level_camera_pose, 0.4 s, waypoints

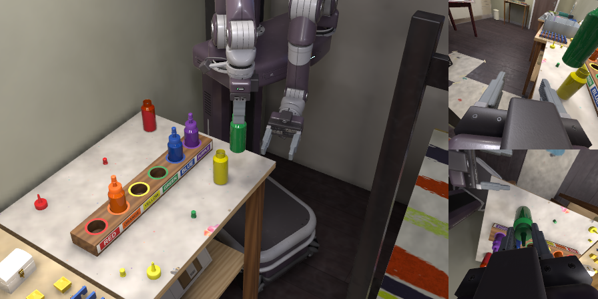R 37 761 1117, -1 100 0, 0 0 -100, 32. L 148 901 1142, -31 26 -91, -95 0 32, 68. Base. Camera 997, 0 62 79, 100 0 0
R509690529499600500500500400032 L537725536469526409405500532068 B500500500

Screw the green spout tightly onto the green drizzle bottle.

R522694522499600500574500433022 L537725536468526409406499533068
